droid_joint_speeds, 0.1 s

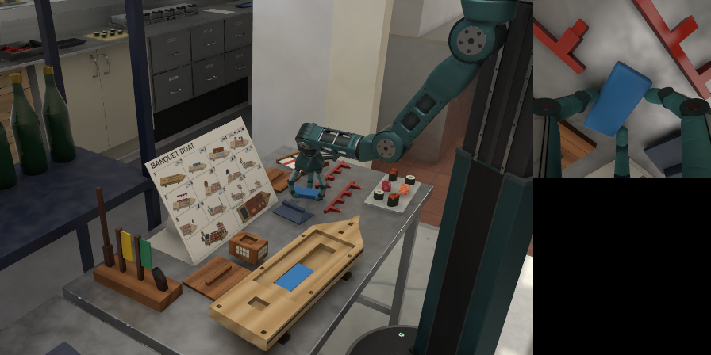R joints 62 22 66 -38 -74 -105, 231 -423 19, 0 0 -100, 65 76 0, 68, tips 0 -44 153, 37 21 152, -35 20 153. Torso joints 766. Base. Camera 1032 804 831, -41 -78 -46, -89 46 2

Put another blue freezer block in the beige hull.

[0.00, 0.00, 0.00, 0.00, 0.00, 0.00, 0.66, 0.000, 0.048, -0.008, -0.053, -0.034, -0.014, 0.055, -0.028, -0.012, 0.000, 0.000, 0.000, 0.00]
